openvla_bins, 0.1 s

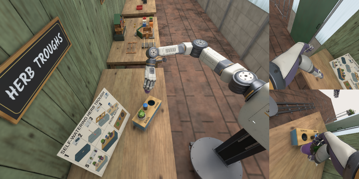R 94 -29 903, -27 67 69, 19 74 -65, 51, tips 15 14 124, 21 80 125, 4 80 125, -13 74 122, -27 77 109. L 265 409 341, -74 -9 66, 48 -75 44, 96, tips 15 12 123, 21 -106 124, 4 -106 125, -13 -107 122, -28 -104 102. Camera 859, -8 -64 -76

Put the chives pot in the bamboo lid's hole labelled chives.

132 136 117 127 116 115 97 128 128 128 128 128 128 128 128 128 128 128 128 128 128 128 128 128 128 128 128 128 255 128 128 128 128 128 128 128 128 128 128 128 128 128 128 128
